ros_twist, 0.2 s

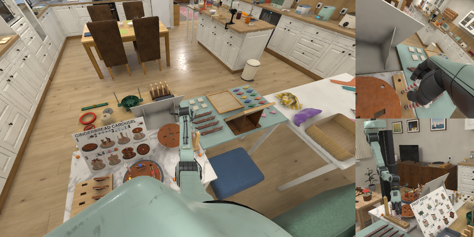R 522 546 122, -1 1 -100, 87 48 0, 34, tips 19 30 149, 31 83 150, 8 83 150, -14 48 79. Base. Head 54 50. Camera 76 62 940, 38 52 -77, 81 -59 0

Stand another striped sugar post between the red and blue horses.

twist: {linear: {x: 0.000, y: 0.000, z: 0.000}, angular: {x: 0.00, y: 0.00, z: 0.00}}
gripper: {position: 0.025}
thumb: {thumb_x: 0.000, thumb_y: 0.020, thumb_z: 0.000}
index: {index_x: 0.000, index_y: -0.021, index_z: 0.000}
middle: {middle_x: 0.000, middle_y: -0.021, middle_z: 0.000}
ring: {ring_x: 0.000, ring_y: 0.000, ring_z: 0.000}
cmd_vel: {linear: {x: 0.000, y: 0.000}, angular: {z: 0.00}}
head: {pan: 0.00, tilt: 0.00}
